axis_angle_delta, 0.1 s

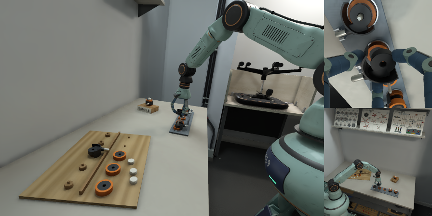R 454 -399 101, 4 -4 -100, 66 -75 6, 44, tips 0 -30 146, 26 15 146, -26 15 145. Base. Camera 341 527 391, 23 -93 -29, -96 -26 9

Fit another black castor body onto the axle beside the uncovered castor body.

position: -1.0 -2.2 -0.4; rotation: -0.12 -0.21 -0.97 0.5; gripper: 2.9; thumb: 0.0 1.7 -0.6; index: -2.2 -1.2 -1.0; middle: 2.2 -1.2 -1.0
base: 0.0 0.0 0.0
